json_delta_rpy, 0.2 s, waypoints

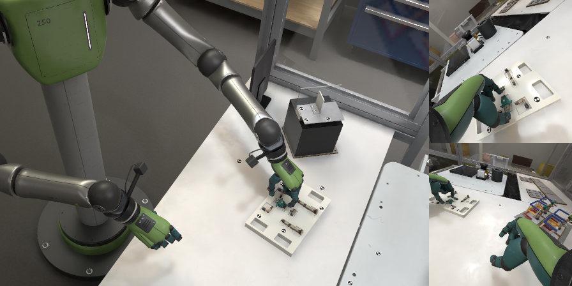R 658 -6 121, -11 41 -91, 95 30 1, 31, tips 15 15 124, 15 78 125, 6 43 74, -10 40 66, -21 39 59. L 711 354 50, 2 -9 -100, -95 -31 1, 30, tips 15 -15 124, 15 -78 125, 6 -43 75, -10 -40 66, -21 -39 59. Camera 1221 -334 1241, -51 41 -76, 57 82 6

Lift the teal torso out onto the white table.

{"right": {"position": {"x": 0.1, "y": 0.0, "z": 0.0}, "thumb": {"thumb_x": 0.1, "thumb_y": -0.1, "thumb_z": 0.0}, "index": {"index_x": 0.0, "index_y": 0.2, "index_z": 0.0}, "ring": {"ring_x": -0.2, "ring_y": 0.5, "ring_z": -0.2}, "little": {"little_x": 0.2, "little_y": 0.0, "little_z": -0.1}}, "left": {"position": {"x": 3.0, "y": -0.2, "z": -10.0}, "rotation": {"roll": 0.1, "pitch": -0.1, "yaw": 0.0}, "thumb": {"thumb_x": 0.1, "thumb_y": -0.5, "thumb_z": 0.1}, "index": {"index_x": -0.1, "index_y": -0.1, "index_z": 0.0}, "middle": {"middle_x": -0.1, "middle_y": 0.1, "middle_z": 0.0}, "ring": {"ring_x": 0.0, "ring_y": -0.1, "ring_z": 0.2}, "little": {"little_x": 0.2, "little_y": 0.2, "little_z": -0.7}}}
